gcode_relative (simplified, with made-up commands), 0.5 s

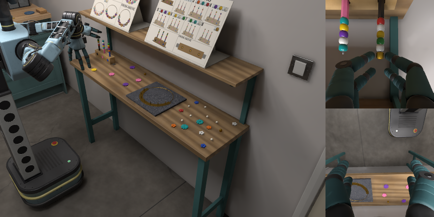R 251 -352 1071, 0 0 -100, 0 100 0, 112, tips 19 -66 131, 19 66 131, -19 66 131, -19 -66 131. L 651 164 975, 88 0 -47, 0 100 0, 17, tips 18 17 131, 19 -17 131, -19 -16 131, -19 17 131. Base. Camera -286 -1594 1706, 54 61 -58, 75 -66 1

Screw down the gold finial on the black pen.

T1 G91 G1 X-0.3 Y0.4 Z0.2
T2 G91 G1 X-0.7 Y0.9 Z0.0 A0.0 B0.0 C0.0 S0.0
T2 M100 (thumb) 0.0 -3.3 -0.6
T2 M100 (index) 0.0 5.0 -0.6
T2 M100 (middle) 0.0 5.9 -0.9
T2 M100 (ring) 0.0 -3.7 0.0
